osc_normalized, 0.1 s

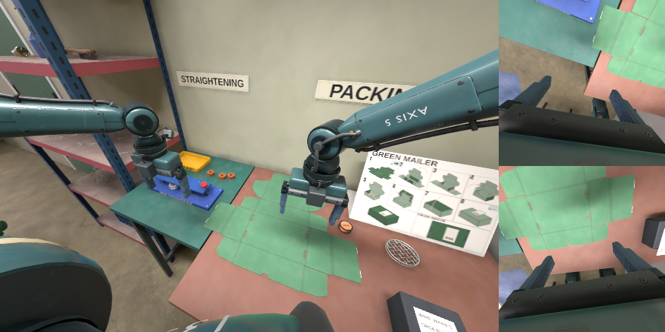R 416 -31 254, 0 0 -100, 0 -100 0, 110. L 377 354 264, 0 0 -100, 0 -100 0, 110. Base. Camera 114 27 599, 77 24 -59, 30 -95 0

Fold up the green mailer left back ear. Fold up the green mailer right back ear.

[0.000, 0.000, 0.000, 0.000, 0.000, 0.000, -1.00, 0.000, 0.000, 0.000, 0.000, 0.000, 0.000, -1.00, 0.020, 0.018, 0.005]
